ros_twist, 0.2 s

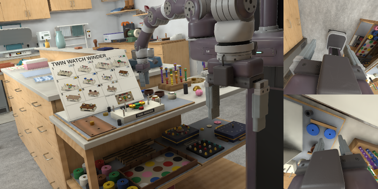R -44 -730 61, 0 0 -100, -88 -47 0, 49. L 404 175 195, 0 0 -100, 0 -100 0, 94. Base. Camera 842 469 401, -56 -79 -26, -79 60 -10

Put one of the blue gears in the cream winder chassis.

right_twist: {linear: {x: 0.009, y: 0.002, z: -0.052}, angular: {x: 0.00, y: 0.00, z: 0.00}}
right_gripper: {position: 0.049}
left_twist: {linear: {x: 0.000, y: 0.000, z: 0.000}, angular: {x: 0.00, y: 0.00, z: 0.00}}
left_gripper: {position: 0.094}
cmd_vel: {linear: {x: 0.000, y: 0.000}, angular: {z: 0.00}}
